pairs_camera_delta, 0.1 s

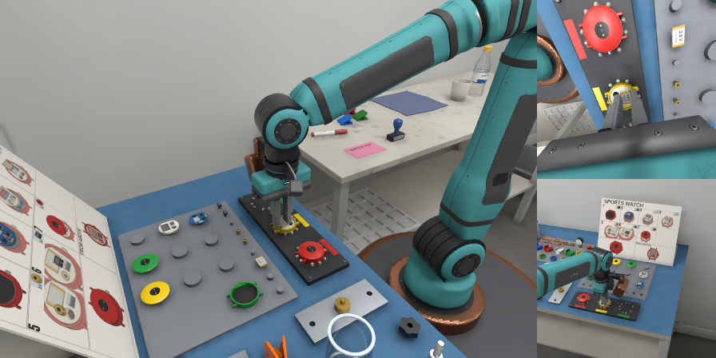R 29 85 741, 3 84 54, -88 28 -39, 15. Camera 1302, -3 -85 -53

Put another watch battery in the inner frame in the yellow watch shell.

position x=-1 y=+0 z=+0 rotation rx=-0.1 ry=+0.1 rz=+0.0 grip=-3
